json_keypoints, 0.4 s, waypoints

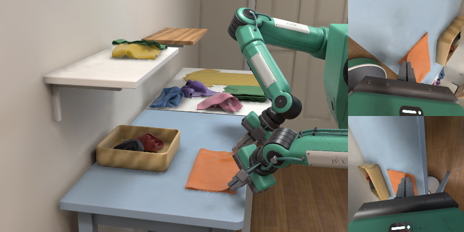R 427 162 824, 67 1 -74, -74 2 -67, 2. L 418 409 822, 50 -45 -73, 55 -49 68, 2. Base. Camera 376 1408 1328, 19 -93 -31, -98 -21 1
{"right": {"points": [346.2, 161.2, 912.4, 435.4, 161.9, 831.3, 419.0, 162.2, 816.3]}, "left": {"points": [357.9, 463.8, 910.4, 424.5, 404.2, 829.6, 412.5, 414.8, 814.8]}, "base": [0.0, 0.0, 0.000]}

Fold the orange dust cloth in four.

{"right": {"points": [340.9, 161.8, 911.4, 432.6, 162.6, 832.7, 411.0, 163.0, 813.0]}, "left": {"points": [353.1, 463.8, 909.8, 423.0, 401.8, 832.8, 405.6, 417.3, 811.2]}}
